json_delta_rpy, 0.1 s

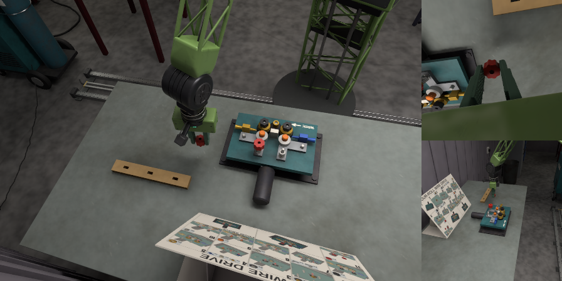R 937 44 939, 0 0 -100, 55 -83 0, 30. Base. Camera 1200 421 1648, -34 -42 -84, -67 73 -10

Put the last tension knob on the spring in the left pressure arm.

{"arm": {"position": {"x": -4.8, "y": 7.9, "z": 10.1}, "rotation": {"roll": 0.2, "pitch": -0.3, "yaw": 8.8}, "grip": 0.19}}
